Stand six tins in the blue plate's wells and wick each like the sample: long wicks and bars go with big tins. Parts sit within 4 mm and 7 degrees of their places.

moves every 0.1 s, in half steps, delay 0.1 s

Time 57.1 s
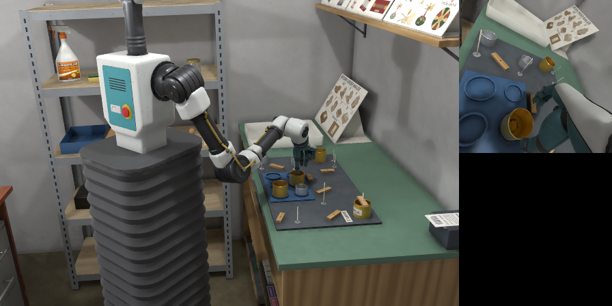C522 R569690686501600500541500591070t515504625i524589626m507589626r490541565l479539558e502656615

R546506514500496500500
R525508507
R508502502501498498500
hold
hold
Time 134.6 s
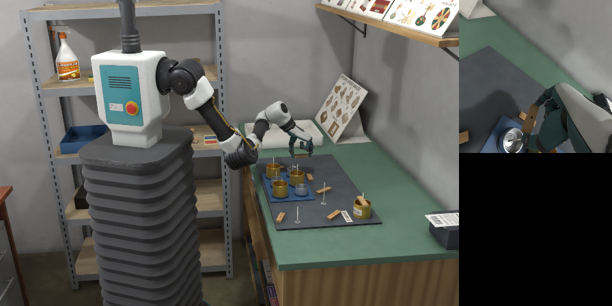C522 R566686705500600500600500507036t515512624i515580625m506545565r490542558l479541553e502657633

R469510493
hold
R496500501
hold
hold
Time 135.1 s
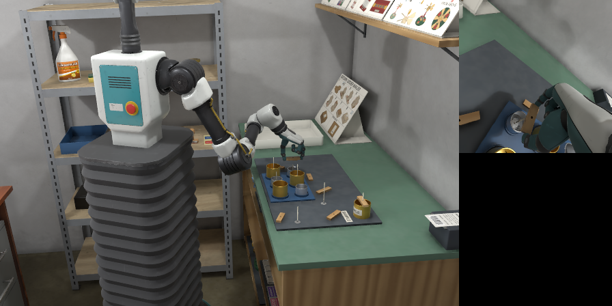C522 R561688704500600500600500507036t515512624i515580625m506545565r490542558l479541553e499658632

hold
hold
R498498501
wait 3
R499502502497500497500
R501508504495498494500
R499516504
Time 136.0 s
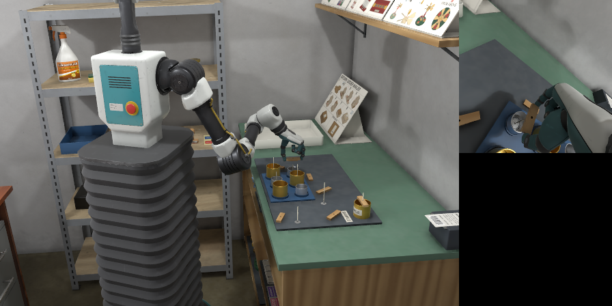C522 R561689704501600499600500507036t515512624i515580625m506545565r490542558l479541553e499658632

R498524501
R498532499
R498534499
R498528499
R498518499
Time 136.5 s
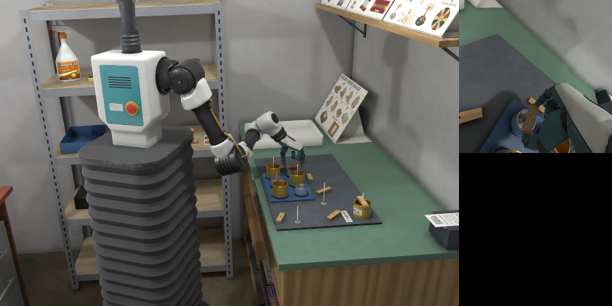C522 R561698704502600498600499508036t515512624i515580625m506545565r490542558l479541553e495660633

R498506499
R498500499
hold
hold
Rt500504500i500496500
